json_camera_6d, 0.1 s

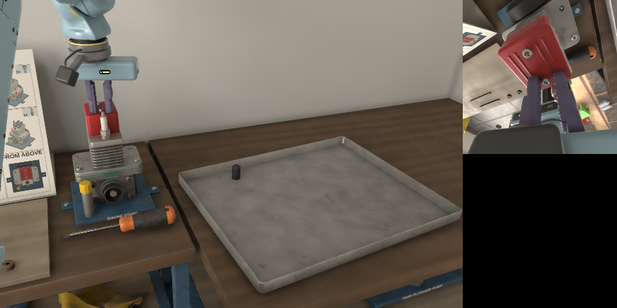R -245 -89 776, -3 88 48, 99 -2 10, 16. Base. Camera 507, 3 -88 -48
{"arm": {"position": [-0.245, -0.089, 0.776], "rotation": [-0.098, -0.481, 0.871, 0.995, -0.017, 0.103], "gripper": 0.016}, "base": [0.000, 0.000, 0.000]}

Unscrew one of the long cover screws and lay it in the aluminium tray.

{"arm": {"position": [-0.244, -0.089, 0.779], "rotation": [0.372, -0.436, 0.819, 0.928, 0.206, -0.312], "gripper": 0.016}, "base": [0.000, 0.000, 0.000]}
